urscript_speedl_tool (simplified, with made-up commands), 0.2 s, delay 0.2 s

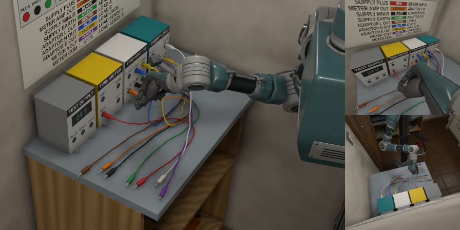R -32 947 1191, -53 83 -15, -21 4 98, 0, tips 15 41 124, 17 52 125, 6 44 72, -10 41 64, -21 39 59. Base. Camera 1104, 4 63 77, 100 -6 0

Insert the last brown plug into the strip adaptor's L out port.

speedl(in_tool([0.135, -0.069, 0.188, 0.47, -0.05, -0.82]), a=5)
rq_move(231)
set_thumb([0.000, -0.013, -0.001])
set_index([0.002, 0.009, -0.001])
set_middle([0.000, 0.000, 0.000])
set_ring([0.000, 0.000, 0.000])
set_little([0.000, 0.000, 0.000])
set_base([0.000, 0.000, 0.00])
